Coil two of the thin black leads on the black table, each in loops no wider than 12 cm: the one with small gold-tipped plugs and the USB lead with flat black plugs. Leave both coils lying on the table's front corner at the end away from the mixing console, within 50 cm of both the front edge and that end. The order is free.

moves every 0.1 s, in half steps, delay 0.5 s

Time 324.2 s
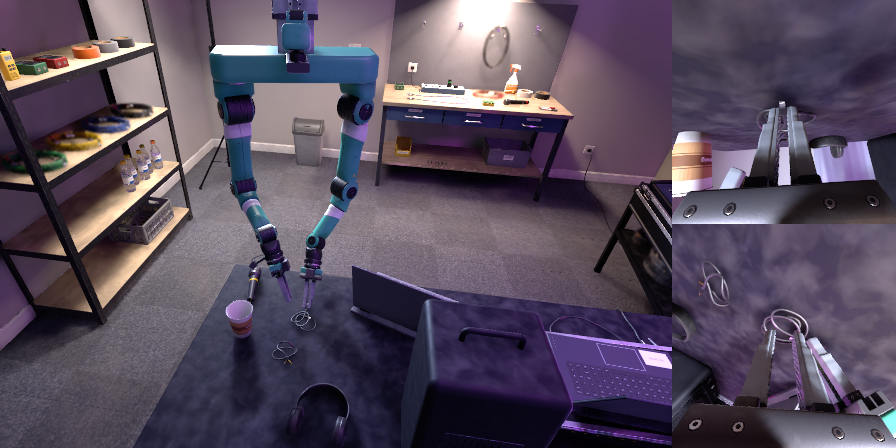C534 R467755502532587463495540591020e419679573 L483771507490569428599500486008e515679575

R544522480492454527500
R560536476509482520500
R564546483519494517500
R553546489521500518500
R538544495521500518500
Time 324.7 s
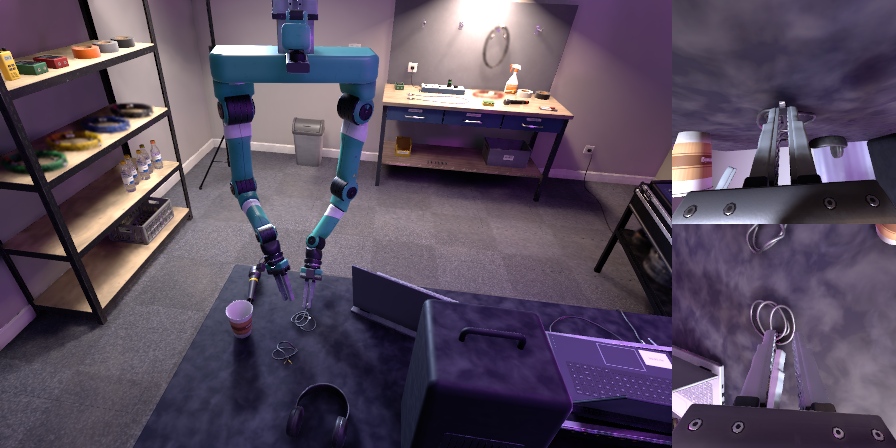C534 R468755502532588464413542527020e420679572 L483771507490569428599500486008e515679575

R523542496526500522500
R512540498529500523500
R506534499521500518500
R501526502513500511500
R497518504
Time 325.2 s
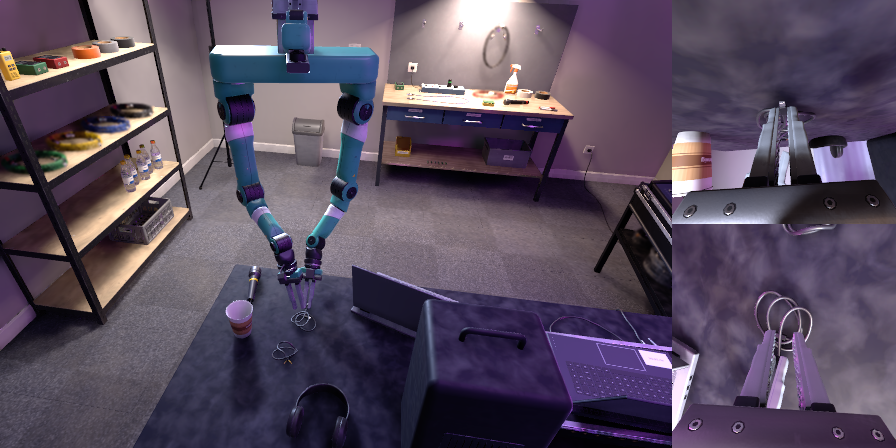C534 R479764498522594474405527517020e433677555 L483771507490569428599500486008e515679575

hold
hold
R499502503500500500480
hold
hold
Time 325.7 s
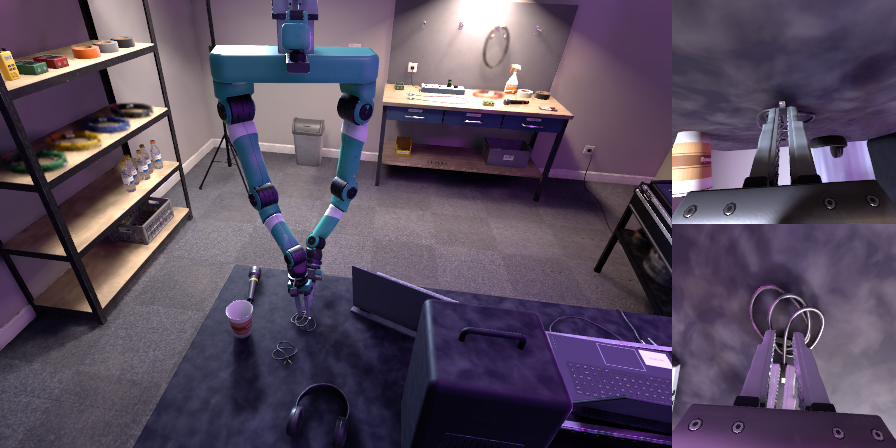C534 R481771497510599488403513520020e446670540 L483771507490569428599500486008e515679575

R500500500
hold
hold
hold
hold
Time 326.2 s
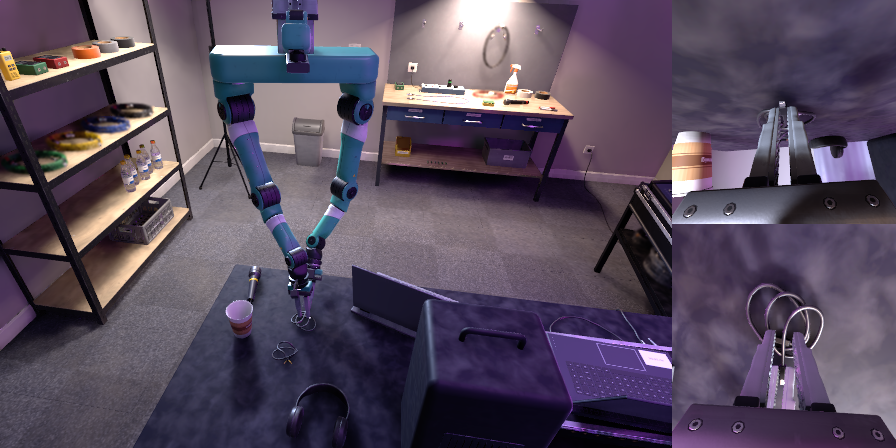C534 R481772498510599488403512520019e446669539 L483771507490569428599500486008e515679575

L500500500500500500510
L500500500500500500509
hold
hold
L502502503
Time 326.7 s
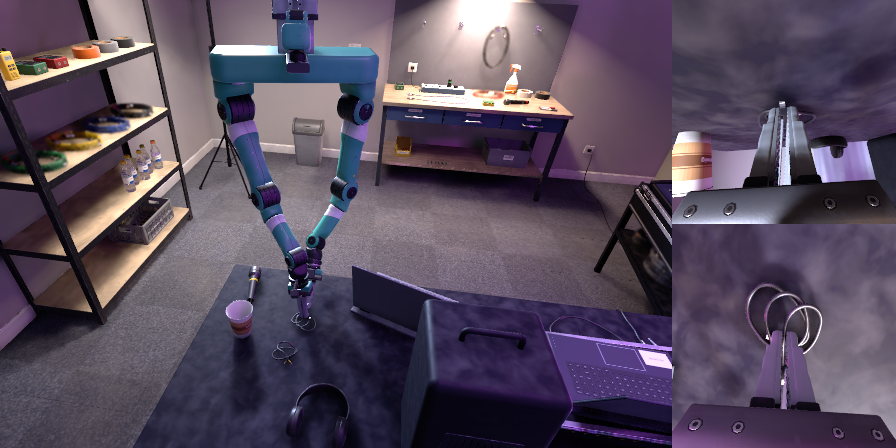C534 R481772498510599488403512520004e446669539 L483771507490569428599500486008e515679575

L501506511496500500500
L504508516491500500500
L503508517489500501500
L501504513490500503500
hold
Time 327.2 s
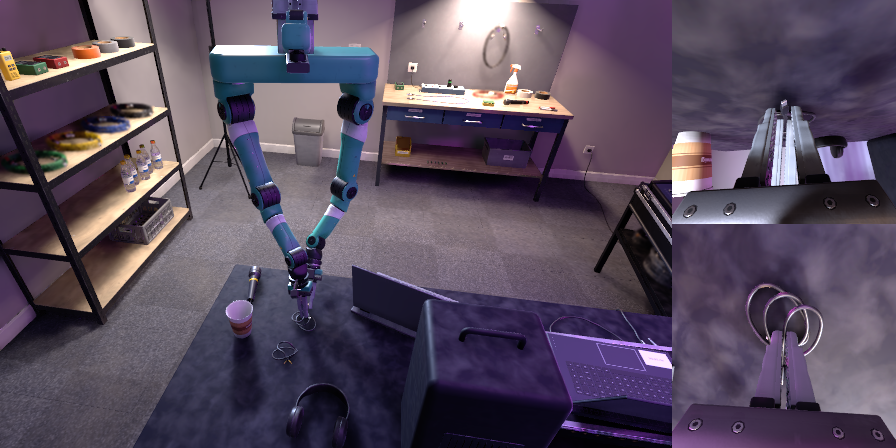C534 R481772498510599488403512520004e446669539 L483771507490569428599500486017e515679575

hold
hold
L500500500500500500483
hold
L500500500
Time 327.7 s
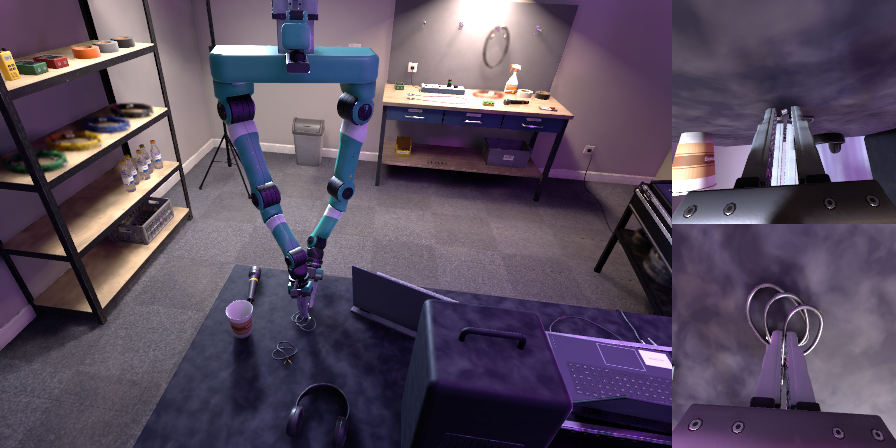C534 R481772498510599488403512520004e446669539 L483773510489565424599500486017e511678573

hold
hold
hold
R500500500504540495500 L507496496
R500500500509580491500 L515490494
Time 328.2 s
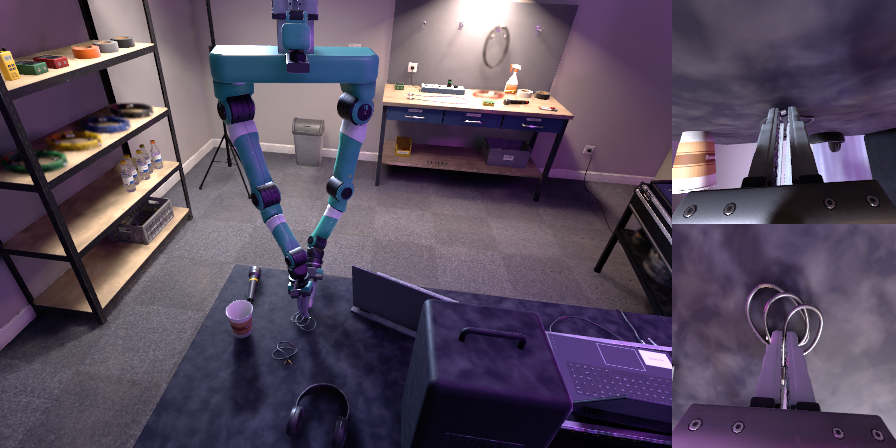C534 R481772498510599488403512520004e446669539 L483773511489564424599500486009e511678573

R500500500511610487500 L520486491497498499500
R500500500512620484500 L523484487
R498500501512624484500 L519486485
R498500501515624485500 L517488481498496501500
R499502503515624485500 L515490482
R498502501515624485500 L512490480498496501500
R498502501513624486500 L509492479497496499500
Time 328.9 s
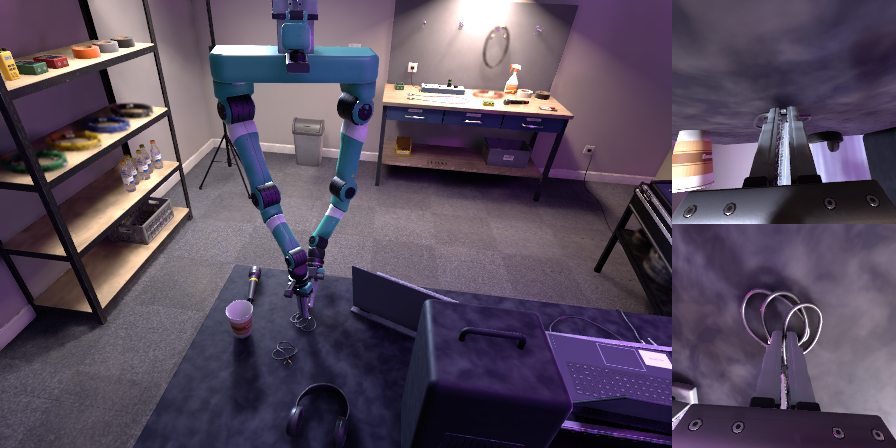C534 R481772497510599488416515552004e447669539 L485772510490565424599500487008e515679575

R498502501513624486500 L506494478
R497502502513624486500 L504496477497496499500
R497502502515624485500 L501496477
R497502502515624485500 L497496479497496499500
R497502502514618488500 L496496480
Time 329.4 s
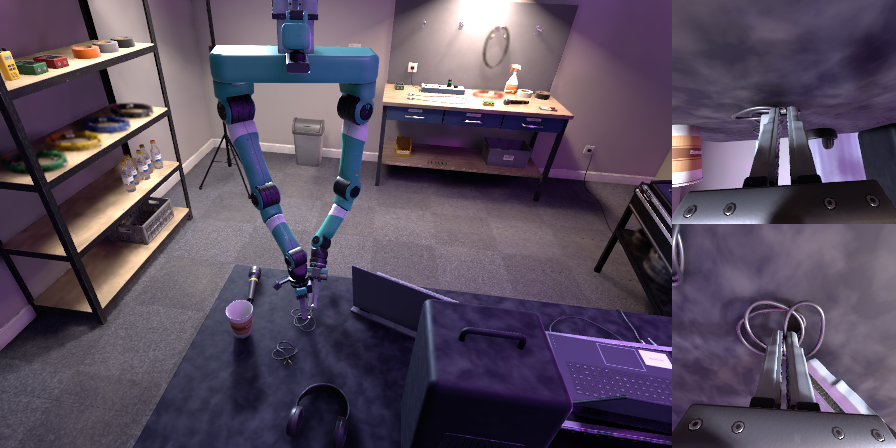C534 R481772497511599488498512599004e446669539 L489770506491564424599500488008e518679577

R495502503511586491500 L497496486498496501500
R496502505 L501498493498496501500
L501498497
hold
hold
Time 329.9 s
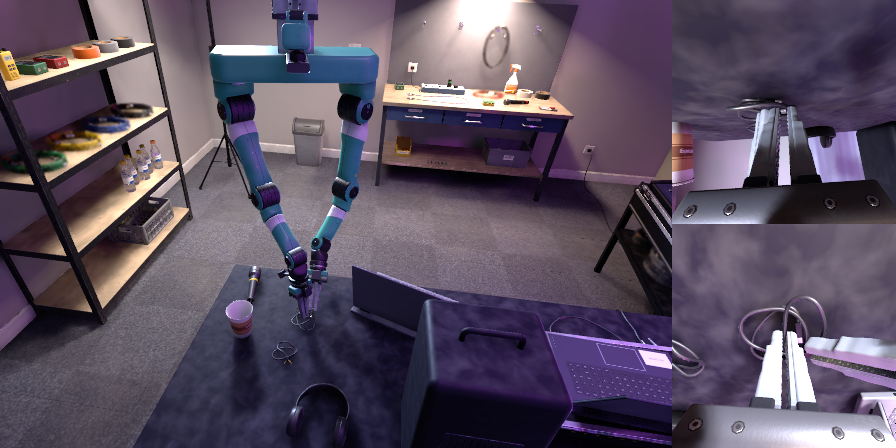C534 R482772497511599487577499564004e446669539 L488769502492563423599500489008e515679574

hold
hold
hold
R496502505500486504500 L503498501
R496502505498474505500
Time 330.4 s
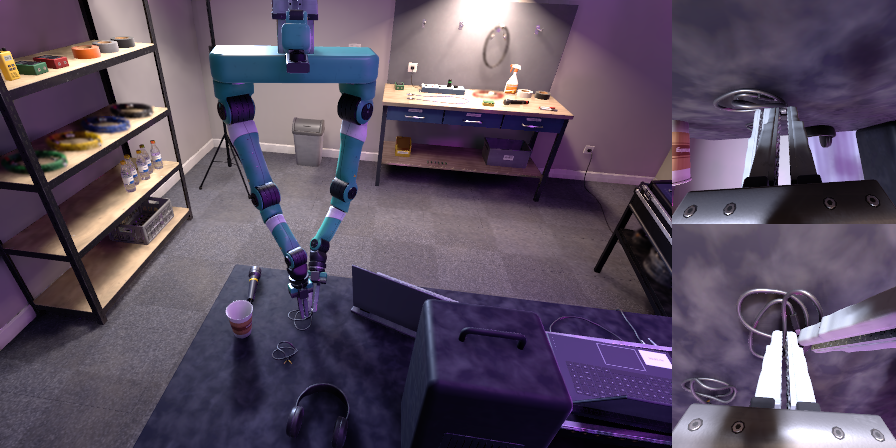C534 R482771497511599487592495540004e446669539 L488769500492563423600500490008e514678573

R496504505497464506500 L504498503499500498500
R496504505497460506500 L505500504
R496504505497460506500 L505500504
R496502505497456506500 L506500506498500501500
R496502505494436510500 L505498509
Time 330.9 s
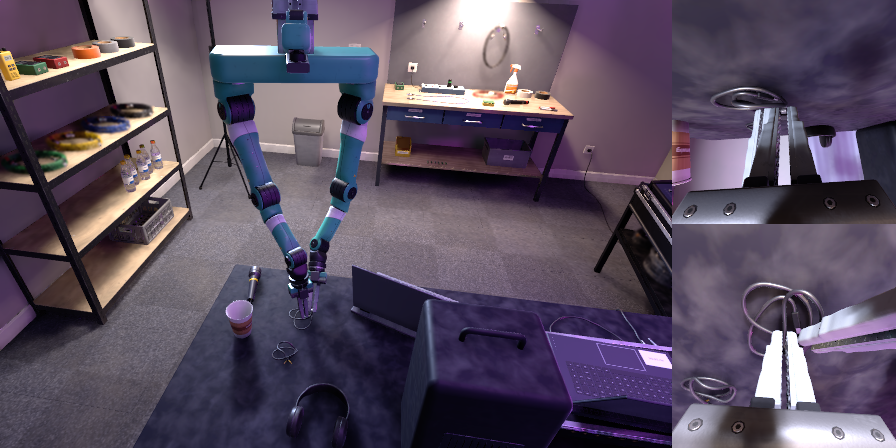C534 R482771497511599488590495542004e446669539 L488769500492563423600501490008e514678573

R496502505493418513500 L505500513500500500510
R497502504494430510500 L504500511500500500509
R497502502
hold
L501498502
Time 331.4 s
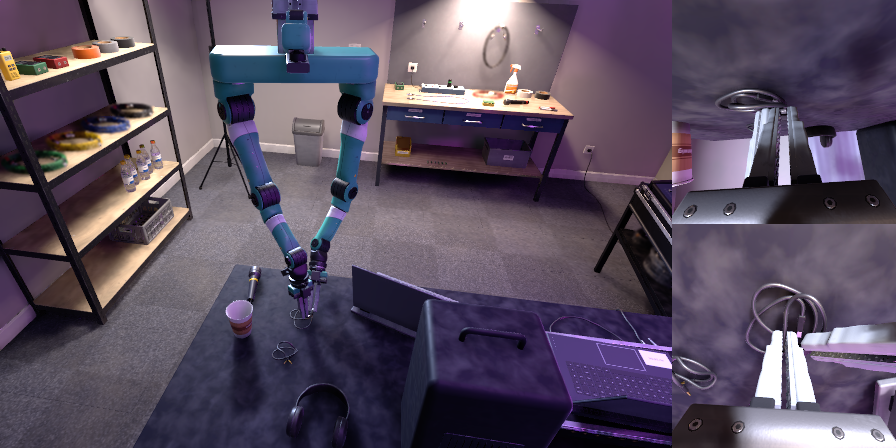C534 R482772497511599487575500566004e446669539 L488769501492563423599500489008e515679573

R502502499 L502490508
R500504500500498500510 L506478515497500499503
L507466526496500500500
R500500500 L509456532494500501506
R502496499497500499500 L508446539494500501500
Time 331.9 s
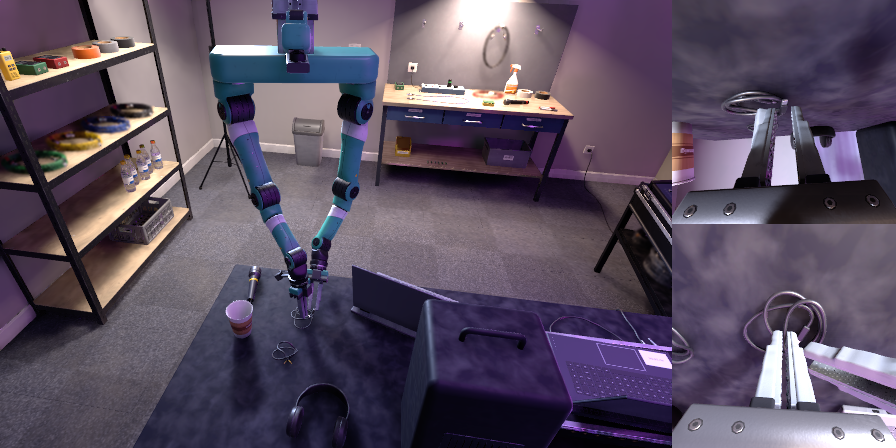C534 R481772498510599488548505588004e446669539 L489769503491563423599500489017e517679575

R502490499496500497500 L508438544491500500500
R500480500489500492500 L507432546489500501500
R498468501483500486504 L507426549489500501500
R495456503479500482500 L503424546488500502500
R492446502474500478504 L502422545487500501500
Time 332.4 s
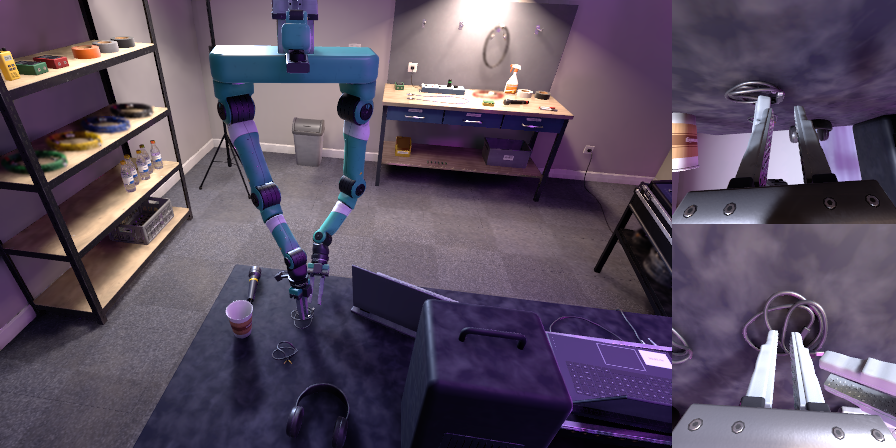C534 R481772498511599488547505588014e447669538 L490763507491561422599500489024e523679582

R483436503470500475500 L501428538487500501500
R475428505469500474500 L501434534489500501500
R464420506468500472500 L498446526492500502500
R458416507467500473500 L499460519494500501500
R453416510468500475500 L499476510
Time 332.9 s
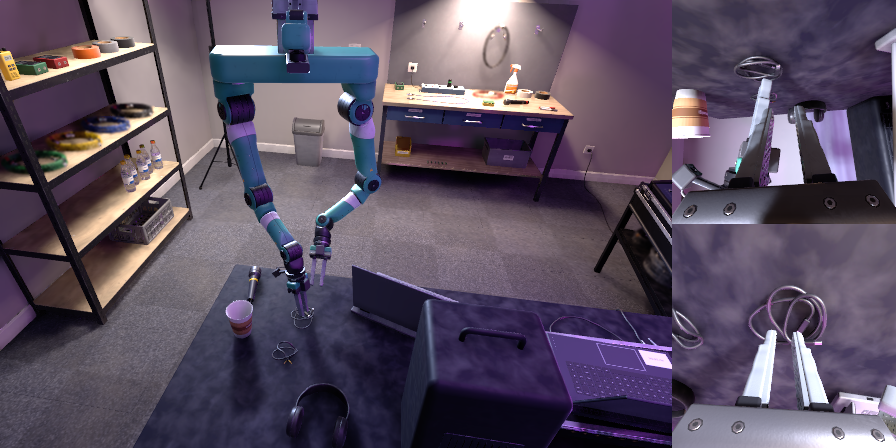C534 R481765498520595477548511587022e435676553 L491747518491555417599500489024e541676588

R451422515470500475503
R455432518475502480500
R461444520480502484500 L500498500
R476464514
R488482507493500495500
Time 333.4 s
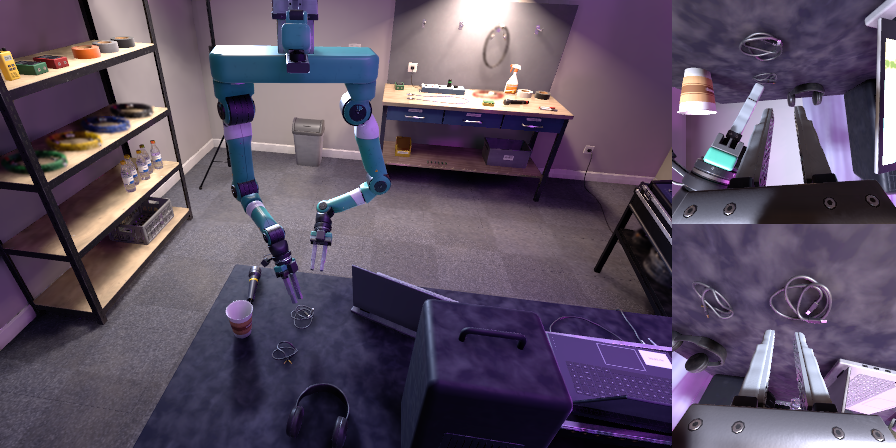C534 R474749499537583458551520584022e419679573 L491737523490551414599500489024e548674583

hold
hold
hold
hold
hold
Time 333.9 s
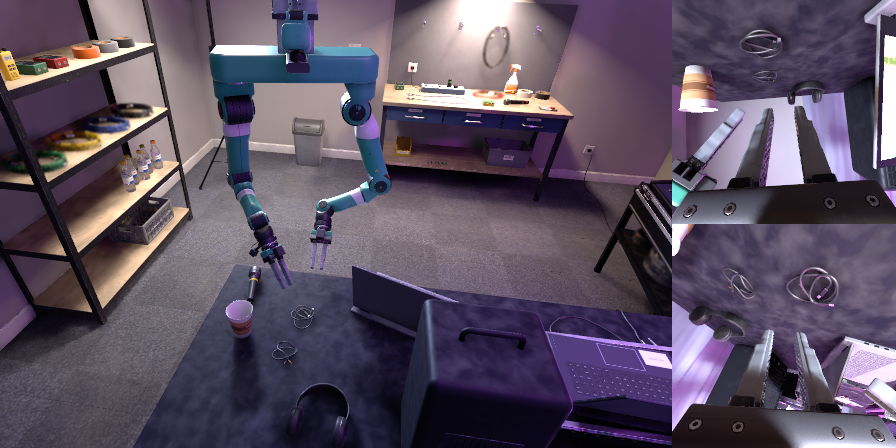C534 R467739502545573448553525581025e413676586 L491736524490550414599500489024e548674582

hold
hold
hold
L497500499
hold
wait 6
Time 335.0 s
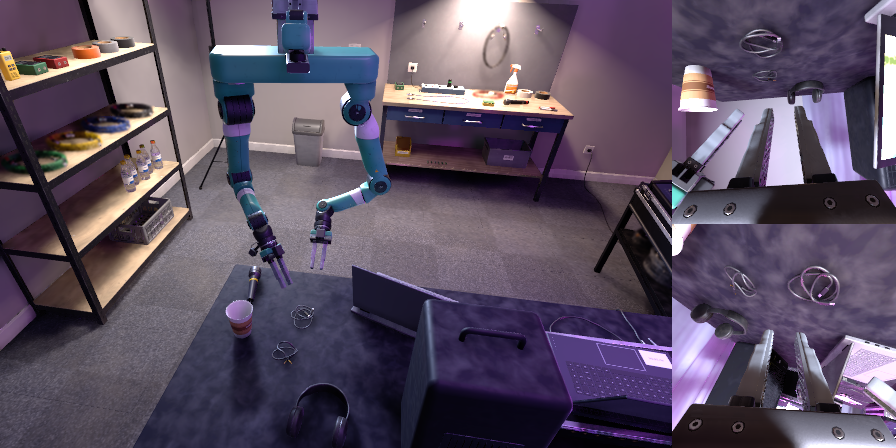C534 R466739502545572447553526581025e413676587 L491736523490550414599500489024e548674582

hold
hold
hold
hold
hold
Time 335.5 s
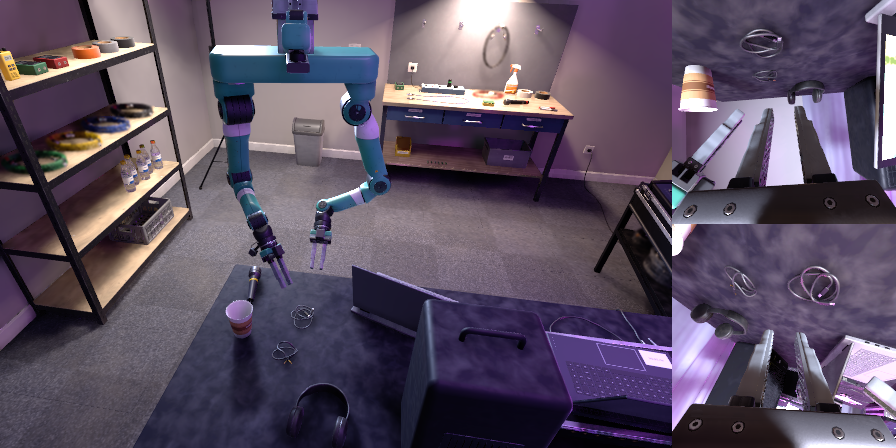C534 R466739502545572447553526581025e413676587 L491736523490550414599500489024e548674582

hold
hold
hold
hold
hold
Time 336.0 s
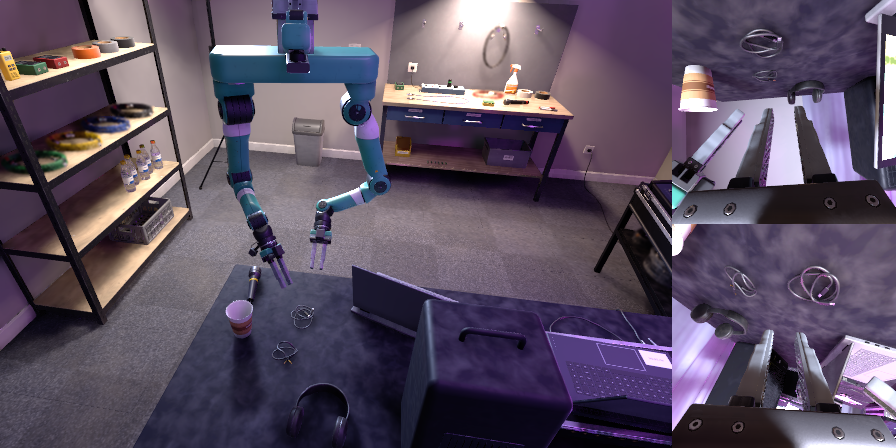C534 R466739502545572447553526581025e413676587 L491736523490550414599500489024e548674582

done
